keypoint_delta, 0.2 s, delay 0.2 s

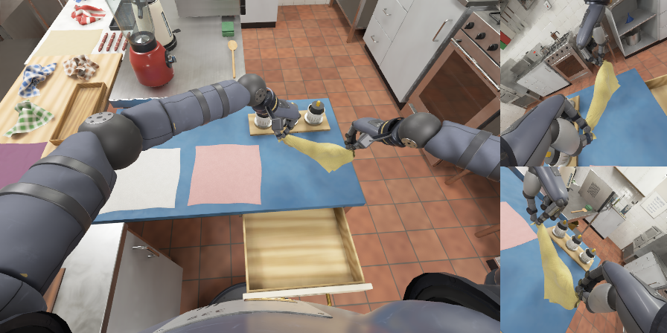R 305 565 421, 0 100 2, -25 -2 97, 0, tips 17 50 121, 24 55 125, 7 49 123, -10 43 56, -22 42 51. L 105 564 471, 1 100 0, -91 1 -42, 0, tips 15 -31 124, 18 -44 123, 6 -45 63, -10 -43 56, -22 -41 51. Base. Head -5 58. Camera 1611, 0 85 53, 100 0 0

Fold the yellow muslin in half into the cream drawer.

R499547487500499500500500500t501515492i496487494m499494496r500500500l501500500 L502549514499499501499499501t503472489i505524485m500500500r500500500l500500500 B500500500
